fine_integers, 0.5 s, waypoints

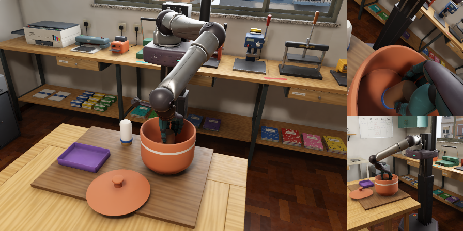R 506 132 147, 0 0 -100, -100 3 0, 42, tips 14 19 124, 21 75 125, 4 77 126, -12 70 121, -27 71 109. Base. Camera 1334 357 717, -85 -21 -49, -26 97 4
50633,13174,14688,-21866,22499,26,4156,1430,1944,12428,2104,7496,12543,400,7706,12573,-1234,6996,12123,-2744,7130,10898,0,0,0

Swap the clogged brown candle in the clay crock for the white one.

51013,13549,14827,-30894,5650,-57,2688,1472,5196,11440,2034,5684,12146,485,6453,12266,-1235,6597,12023,-2737,7140,10897,-10,-14,1
